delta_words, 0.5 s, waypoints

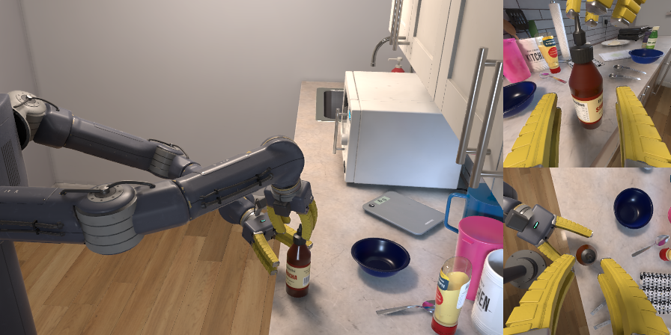R 105 638 973, 20 92 34, 90 -3 -44, 41. L 104 753 1006, 61 21 -76, -78 0 -63, 91. Camera 1750, 0 44 90, 100 0 0

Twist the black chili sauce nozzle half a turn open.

R left 60 up 48 near 17 tipaway 3 tipright 11 close 1 L left 51 up 27 away 61 tipaway 0 close 1
